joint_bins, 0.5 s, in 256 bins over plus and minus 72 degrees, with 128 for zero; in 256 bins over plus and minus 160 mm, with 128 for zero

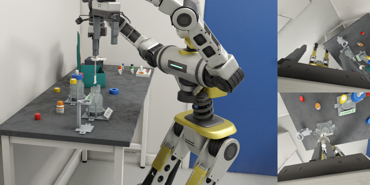R joints -23 116 56 111 -55 106 -96, 325 -305 297, 1 0 -100, -65 -76 -1, 14. L joints 142 -8 -136 35 -22 111 -148, 467 34 415, 0 0 -100, 0 -100 0, 110. Torso joints 349. Base. Camera 1062 1106 592, -55 -79 -28, -83 56 5

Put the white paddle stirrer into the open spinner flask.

129 123 126 133 125 128 128 0 128 128 128 128 128 128 128 255 128 128 128 128
